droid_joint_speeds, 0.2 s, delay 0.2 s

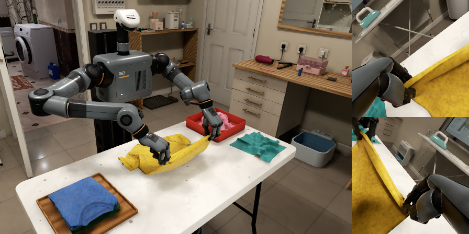R joints 45 78 -48 117 75 -47 25, 591 -202 128, -1 14 -99, 88 47 5, 0, tips 18 44 121, 24 58 124, 6 53 123, -14 43 56. L joints 43 33 -38 110 31 -97 54, 594 89 129, -10 0 -100, -100 0 10, 0, tips 18 -44 121, 25 -59 124, 6 -54 123, -14 -43 56. Torso joints 540. Base. Camera 1250 -775 735, -64 63 -43, 69 73 4

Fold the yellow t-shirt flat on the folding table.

[0.16, -0.38, -0.14, -0.54, 0.08, -0.13, -0.30, 1.00, 0.000, 0.000, 0.000, 0.000, 0.000, 0.000, 0.000, 0.000, 0.000, 0.000, 0.000, 0.000, 0.19, -0.16, -0.07, -0.59, 0.13, 0.17, -0.18, 1.00, 0.000, 0.000, 0.000, 0.000, 0.000, 0.000, 0.000, 0.000, 0.000, 0.000, 0.000, 0.000, 0.000, 0.000, 0.000, 0.00]
